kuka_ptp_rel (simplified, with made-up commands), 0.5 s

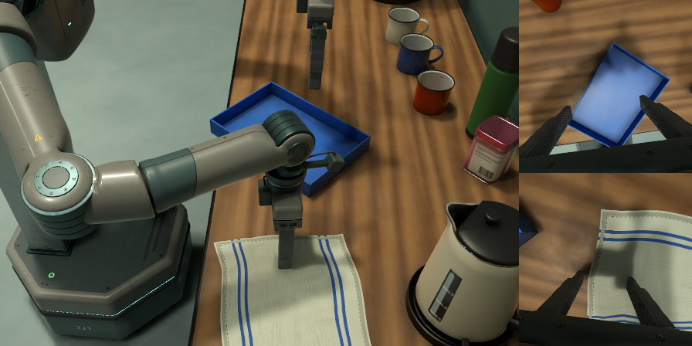R joints 65 57 -65 90 -105 93 21, 620 -453 817, 0 -2 -100, 14 -99 2, 81. L joints 95 -4 -84 61 92 -98 66, 666 -113 995, 0 0 -100, 0 -100 0, 128. Torso joints 652. Camera 633 -1077 1624, -6 71 -70, 100 8 0

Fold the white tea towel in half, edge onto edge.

R: PTP_REL {A1 -0.24, A2 -0.09, A3 -0.04, A4 -0.16, A5 -0.14, A6 -0.25, A7 -0.07}
L: PTP_REL {A1 -0.02, A2 -0.06, A3 -0.02, A4 -0.17, A5 -0.01, A6 0.00, A7 -0.11}
